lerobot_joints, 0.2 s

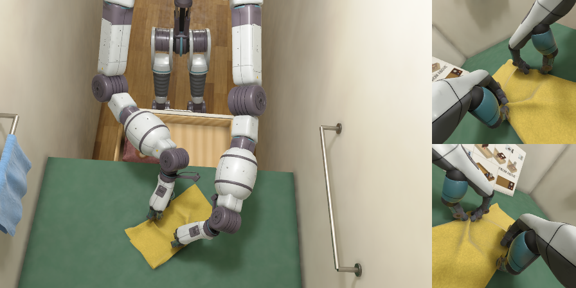R joints 35 13 -39 87 -7 -88 71, 722 -83 822, 3 3 -100, 82 -58 1, 34, tips 22 32 153, 30 84 155, 6 89 155. L joints 63 5 -43 31 74 -66 -69, 837 10 819, -4 -1 -100, -26 96 0, 7, tips 24 -50 148, 30 -72 151, 6 -83 152. Torso joints 570. Base. Camera 1227 -75 2385, -45 13 -88, 6 99 11
{"right_j1.pos": 35.0, "right_j2.pos": 13.0, "right_j3.pos": -38.9, "right_j4.pos": 87.4, "right_j5.pos": -7.3, "right_j6.pos": -87.6, "right_j7.pos": 70.9, "right_grip.pos": 29, "right_thumb_x.pos": 21.7, "right_thumb_y.pos": 32.4, "right_thumb_z.pos": 153.3, "right_index_x.pos": 29.9, "right_index_y.pos": 84.4, "right_index_z.pos": 154.5, "right_middle_x.pos": 5.7, "right_middle_y.pos": 89.1, "right_middle_z.pos": 155.1, "left_j1.pos": 63.4, "left_j2.pos": 4.9, "left_j3.pos": -42.7, "left_j4.pos": 30.6, "left_j5.pos": 73.8, "left_j6.pos": -65.6, "left_j7.pos": -68.9, "left_grip.pos": 6, "left_thumb_x.pos": 23.9, "left_thumb_y.pos": -49.9, "left_thumb_z.pos": 147.7, "left_index_x.pos": 29.9, "left_index_y.pos": -72.4, "left_index_z.pos": 150.8, "left_middle_x.pos": 6.2, "left_middle_y.pos": -82.8, "left_middle_z.pos": 152.2, "t1.pos": 569.5, "forward.pos": 0.0, "left.pos": 0.0, "turn_left.pos": 0.0}

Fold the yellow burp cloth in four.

{"right_j1.pos": 34.9, "right_j2.pos": 12.8, "right_j3.pos": -38.9, "right_j4.pos": 87.6, "right_j5.pos": -7.2, "right_j6.pos": -87.9, "right_j7.pos": 71.0, "right_grip.pos": 23, "right_thumb_x.pos": 21.7, "right_thumb_y.pos": 36.4, "right_thumb_z.pos": 153.3, "right_index_x.pos": 29.9, "right_index_y.pos": 79.4, "right_index_z.pos": 154.5, "right_middle_x.pos": 5.8, "right_middle_y.pos": 87.8, "right_middle_z.pos": 154.8, "left_j1.pos": 63.5, "left_j2.pos": 5.2, "left_j3.pos": -42.7, "left_j4.pos": 30.9, "left_j5.pos": 73.7, "left_j6.pos": -65.8, "left_j7.pos": -68.9, "left_grip.pos": 0, "left_thumb_x.pos": 24.0, "left_thumb_y.pos": -56.1, "left_thumb_z.pos": 146.3, "left_index_x.pos": 29.9, "left_index_y.pos": -67.4, "left_index_z.pos": 149.6, "left_middle_x.pos": 6.2, "left_middle_y.pos": -76.7, "left_middle_z.pos": 151.7, "t1.pos": 568.8, "forward.pos": 0.0, "left.pos": 0.0, "turn_left.pos": 0.0}
